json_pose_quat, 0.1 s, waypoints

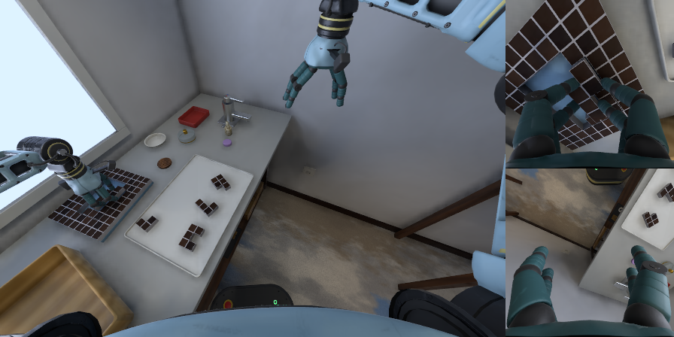R 539 -181 1135, 0 0 -100, 0 100 0, 112, tips 19 -66 131, 19 66 131, -19 66 131, -19 -66 131. L 449 478 850, 0 0 -100, -85 -53 0, 27, tips 19 22 130, 19 -21 130, -19 -21 130, -19 20 130. Base. Camera 130 -3 1367, 62 -4 -78, -5 -100 0
{"right": {"position": [0.539, -0.181, 1.135], "rotation": [0.000, 0.000, -1.000, 0.001], "gripper": 0.112, "thumb": [0.019, -0.066, 0.131], "index": [0.019, 0.066, 0.131], "middle": [-0.019, 0.066, 0.131], "ring": [-0.019, -0.066, 0.131]}, "left": {"position": [0.449, 0.478, 0.850], "rotation": [0.000, 0.874, -0.486, 0.002], "gripper": 0.027, "thumb": [0.019, 0.022, 0.130], "index": [0.019, -0.021, 0.130], "middle": [-0.019, -0.021, 0.130], "ring": [-0.019, 0.020, 0.130]}, "base": [0.000, 0.000, 0.000]}

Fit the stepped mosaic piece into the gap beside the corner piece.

{"right": {"position": [0.539, -0.182, 1.135], "rotation": [0.000, 0.000, -1.000, 0.000]}, "left": {"position": [0.448, 0.477, 0.844], "rotation": [0.000, 0.872, -0.489, 0.002], "gripper": 0.012, "thumb": [0.019, 0.012, 0.127], "index": [0.019, -0.008, 0.125], "middle": [-0.019, -0.006, 0.124], "ring": [-0.019, 0.008, 0.125]}}
